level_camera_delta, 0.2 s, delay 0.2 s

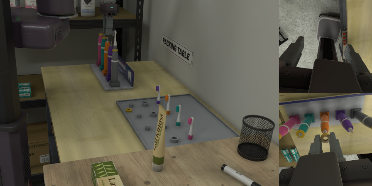R -123 334 1470, 0 100 0, 39 0 -92, 21. L -540 223 1413, 0 100 0, 100 0 -5, 94. Base. Camera 549, 2 39 92, 100 -5 0

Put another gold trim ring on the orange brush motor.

R500508501501503500479 L501500500500500500500 B500500500
